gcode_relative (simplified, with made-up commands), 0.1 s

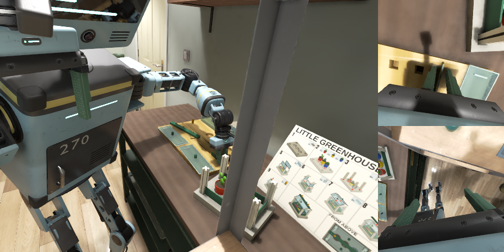R 367 -228 466, 0 0 -100, 0 -100 0, 110. L 424 431 38, 16 -8 -98, -50 -87 -1, 24. Base. Camera 657 -350 600, -43 79 -44, 86 50 7

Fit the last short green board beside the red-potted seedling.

T2 G91 G1 X0.1 Y-0.4 Z-0.1 A0.0 B0.0 C0.0 S0.0
